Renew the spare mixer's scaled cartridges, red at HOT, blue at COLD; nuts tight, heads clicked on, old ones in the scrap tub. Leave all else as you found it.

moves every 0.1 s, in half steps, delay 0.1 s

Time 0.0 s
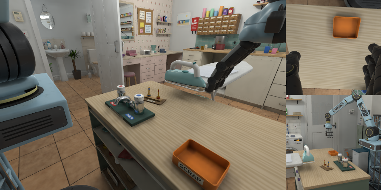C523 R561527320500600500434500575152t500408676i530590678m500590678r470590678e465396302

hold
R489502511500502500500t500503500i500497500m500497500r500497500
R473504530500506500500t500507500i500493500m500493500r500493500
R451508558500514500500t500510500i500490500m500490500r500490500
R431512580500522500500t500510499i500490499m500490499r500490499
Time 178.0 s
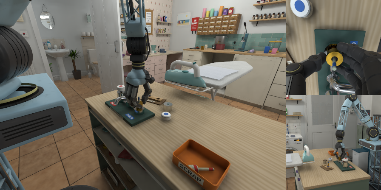C523 R490574400500600500434500425034t500473676i530516676m500530679r470517676e476403349

R499496497500438500500
R499490497500468500500
R497488497t500512496i500501500r500501500e504498478
R499490497t500511497m500486497
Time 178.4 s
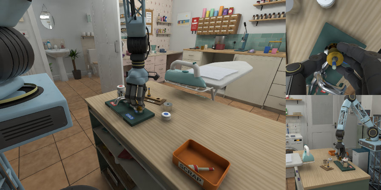C523 R490573400500600500459500409034t500474676i530516676m500532679r470518676e479403344

Rt500509497m500485496r500502501
Ri500501500
hold
R501494498
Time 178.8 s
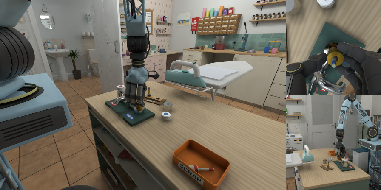C523 R490572400500600500458500409034t500474676i530517676m500532679r470519676e479403343

R500474500e497492469
R500448500e488484448
R501426498
R503422497
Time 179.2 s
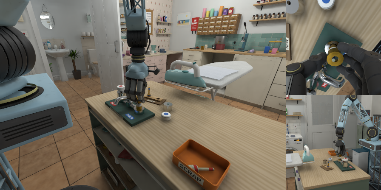C523 R490563400500600500458500409034t500474676i530517676m500532679r470519677e475400334

R513442490502506501500e473480448
R527470474502518501500e503498445
R549500453499532502500e525514443
R561520438499544502500e528518457
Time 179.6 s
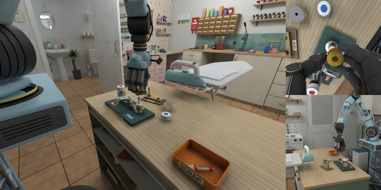C523 R496555394500600500447500415034t500474676i530517676m500532679r470519677e473398323

R565540434500556500500e525516480
R565554434500564500500
R565570434500570500500
R563578435498572499500
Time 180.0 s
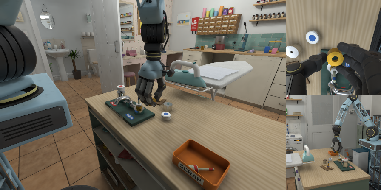C523 R508564382499600500419499441034t500474676i530517676m500532679r470519677e478401320

R558580441499564497500
R547576452499550497500
R530566469499532497500
R514552486499516497500
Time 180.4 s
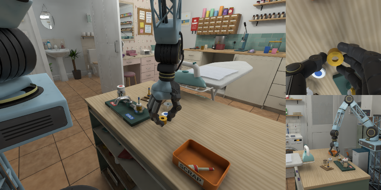C523 R519583370499600500402499482034t500474676i530517676m500532679r470519677e491411324

R503534497499506497500
R500522500t500510497i500499500m500484496r500499500
R500510500
hold
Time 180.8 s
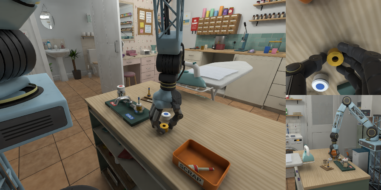C523 R520588369500600500401500485034t500474676i530517676m500532679r470519677e494414328

hold
R500500500t500508498m500485496
R500504500t500504499m500493499
Rt500499500m500500501
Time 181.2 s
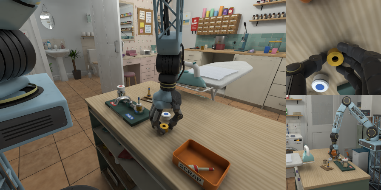C523 R520588369500600500401500484034t500474676i530517676m500532679r470518676e494414329

R500498500i500501500m500501500r500501500
R498480499i500502500r500502500
R497460501500504500500t500500499m500501499
R493444508500526500500t500498500i500503500m500502500r500503500
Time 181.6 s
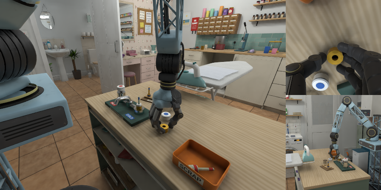C523 R520586369500600500401500485037t500472676i530518676m500533679r470520677e493413328

R484440517499552502500t500494500i500510501m500505500r500509501
R476440527501576503500t500491500i500515501m500507499r500513501
R468442530501594503500t500489500i500516501m500509499r500515501
R468446530501602503500t500488500i500515501m500510499r500514501
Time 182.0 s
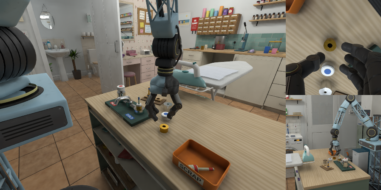C523 R516573373500600500404500527049t500466676i530529677m500539679r470530677e483404328

R470450533501602503500t500490501i500511501r500511501
R470456531503600503500t500493500m500504500r500507500
R468460530503600503500m500501500
R468468532503598503500m500498500
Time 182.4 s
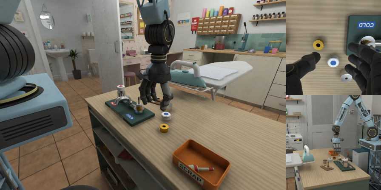C523 R509563380499600503449497586067t500456676i530542678m500547678r470542678e469396335

R467474534501594503500m500497500
R464482535502588501500m500497500
R464488535502584501500
R464492535502580501500
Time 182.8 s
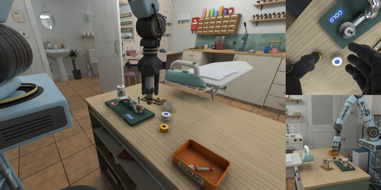C523 R501558389501600504522496597066t500455676i530542678m500544678r470543678e455391344

R464496537502572501500m500499500
R464498537503566499500
R464502537501560498500
R464508535500552500500
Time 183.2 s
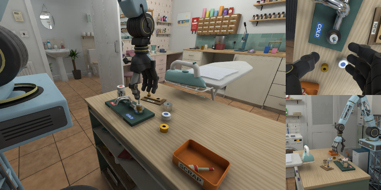C523 R495557395504600505562494578066t500455676i530542678m500544678r470543678e449390350

R472510527500536500500
R486506514
R497502503500504500500
hold
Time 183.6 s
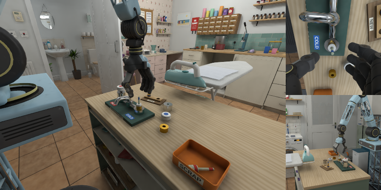C523 R490559400505600503578494563066t500455676i530542678m500544678r470543678e445390356

hold
R500522500t500503500i500496500m500496500r500497500
R500546500503500499500t500507500i500493500m500493500r500493500
R500564500t500510500i500490500m500490500r500490500
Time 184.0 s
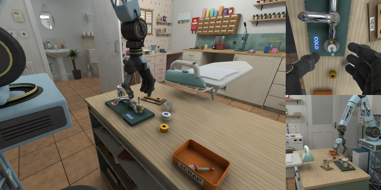C523 R490562400505600503578494563063t500456676i530541678m500542678r470542678e446391357

R501564498t500512500i500489500m500489500r500489500
R500554500t500512500i500488500m500489500r500488500
R500538500t500512500i500488500m500489500r500488500
R498518499t500512500i500494500m500489500r500489500
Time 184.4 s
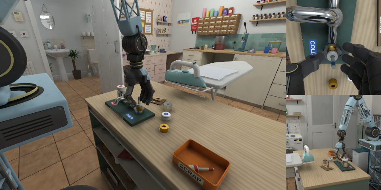C523 R490574400505600504578494562037t500468676i530527678m500529678r470528678e456397366

Rt500505500i500494500m500495500r500495500
R500500500m500495500r500496500
Rt500502499i500498499m500499499r500500499
Rt500505498i500498499m500498499r500499499
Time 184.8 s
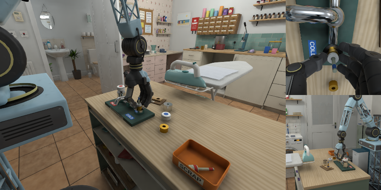C523 R490576400505600504578493562024t500474676i530520678m500522679r470521678e457399368

Rt500506498
R500496500t500508498i500497499m500496499r500498500
R502478501t500508498r500497500
R502458501m500495499
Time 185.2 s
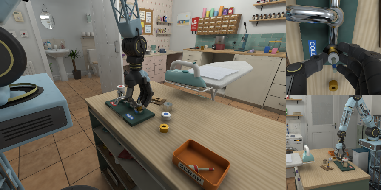C523 R490575400505600504578494562022t500477675i530518677m500522678r470519677e457398367

R500442500i500498500
R500436500m500494498r500499500
R502434501m500493498r500499500
R502436505499498502500i500499500m500492498
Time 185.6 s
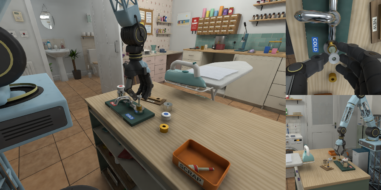C523 R490563400505600505578493562021t500478675i530516677m500523678r470517677e449393360

R507452525499492502500r500499500
R514474551500484500500
R524494585498470499500
R530506609498456499500
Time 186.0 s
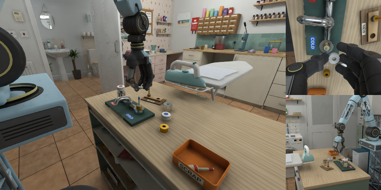C523 R492554408505600505572493569021t500478675i530516677m500523679r470516677e444389355

R535514624500446500500
R536516626502444501500t500505499
R535514624502446501500t500504499
R532514618503452499500
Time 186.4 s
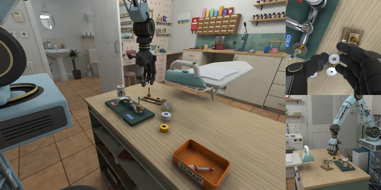C523 R501557436502600505536495593021t500478676i530515677m500523679r470516677e458400370

R526512597503466499500m500494498
R518508568503480499500t500503499i500501500r500501500
R510502534
hold
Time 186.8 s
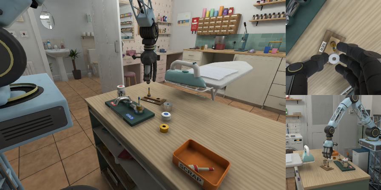C523 R505559452501600506520494598021t500478676i530516677m500523679r470517677e465407377

R500500500500498500500m500493498
Rt500504499i500499500
R500500500500500500500t500505499m500492498r500499500
hold
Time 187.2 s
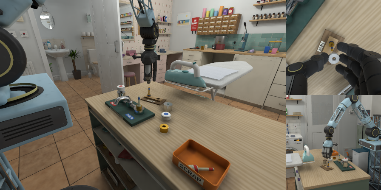C523 R505559452501600506519494598021t500478676i530516677m500522679r470517677e465407377

R501502498
R501518498t500504499m500494498
R500534496t500503499i500501500r500501500
R499544497t500502499m500495498
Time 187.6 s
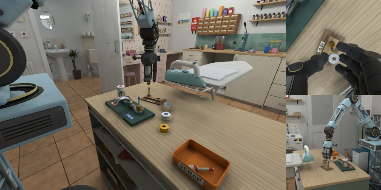C523 R505562452501600506519494598021t500478676i530515677m500523679r470516677e466408378

R499542497i500502501m500495499r500502501
R500536500t500502500
R500526500t500504499i500500501m500494498
R501514498i500499500r500499500
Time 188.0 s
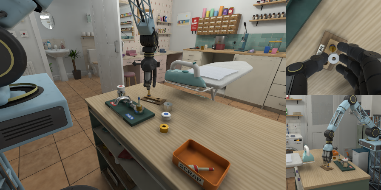C523 R505570451501600506519494598022t500477676i530517678m500522679r470518678e469412382

R501504498t500503499m500495499r500500499
Ri500501500
Rt500502499m500496499r500501500
R500502500m500496499
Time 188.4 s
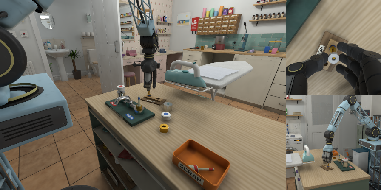C523 R505571451501600506519494598022t500477676i530517678m500522679r470518677e469413382

R500516500
R500534500m500495498
R500544500t500503499i500499499r500499500
R500542500t500504499
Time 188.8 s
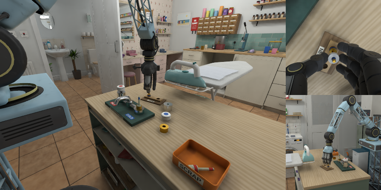C523 R505577451501600506519494598022t500476676i530517678m500522678r470518678e471416385

R500532500t500505499m500495499
R500522500i500499500m500494499r500499500
Rt500505498m500494498
R500502500t500504499m500494498
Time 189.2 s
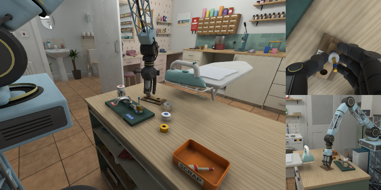C523 R505582451501600506519494598022t500477676i530516677m500522679r470517678e473419387

Rt500503499i500501500m500495498
Rt500502499r500501500
Rt500501500i500502501m500496499r500502500
Rt500492503i500517505m500506502r500516504
